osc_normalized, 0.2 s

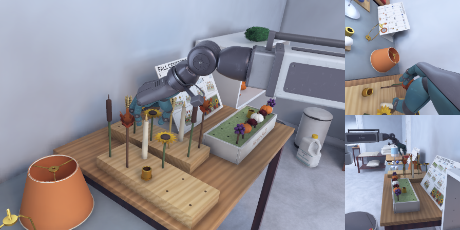R 672 -92 237, 10 -35 -93, 97 26 1, 42, tips 15 19 122, 23 76 123, 7 76 123, -8 31 78, -18 32 70. Base. Camera 509 574 579, 14 -89 -42, -98 -19 9

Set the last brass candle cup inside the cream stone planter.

[0.003, -0.003, -0.242, 0.000, 0.000, 0.000, 0.09, 0.000, 0.000, 0.000, 0.000, 0.000, 0.000, 0.000, 0.000, 0.000, 0.000, 0.000, 0.000, 0.000, 0.000, 0.000, 0.000, 0.000, 0.000]
